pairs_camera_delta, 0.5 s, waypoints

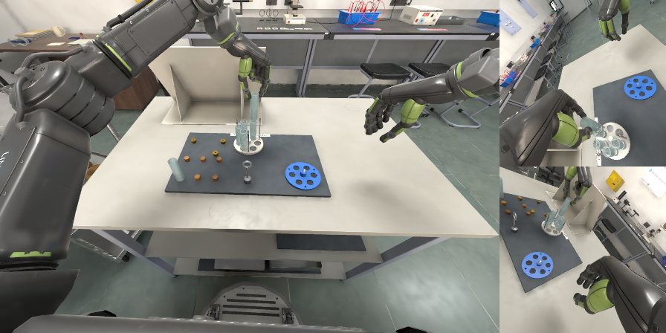R 294 -78 399, 0 66 75, -47 -66 59, 16, tips 15 31 124, 22 62 125, 4 62 125, -13 62 121, -28 65 109. L 14 -201 482, 0 68 74, -94 26 -24, 9, tips 15 -30 124, 15 -64 126, 7 -45 63, -10 -42 56, -22 -42 51. Base. Head 2 48. Camera 1274, 0 -67 -74

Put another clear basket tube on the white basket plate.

R: position x=-1 y=+0 z=+0 grip=-1 thumb thumb_x=+0 thumb_y=-1 thumb_z=+0 middle middle_x=+0 middle_y=+0 middle_z=+0 little little_x=+0 little_y=+0 little_z=+0 | L: position x=+15 y=+37 z=+47 rotation rx=+0.3 ry=+0.1 rz=-0.2 grip=-9 thumb thumb_x=+1 thumb_y=-12 thumb_z=-3 index index_x=+2 index_y=+12 index_z=-3 middle middle_x=+0 middle_y=+0 middle_z=+0 ring ring_x=+0 ring_y=+0 ring_z=+0 little little_x=+0 little_y=+0 little_z=+0 | base forward=+0 left=+0 turn_left=+0.0
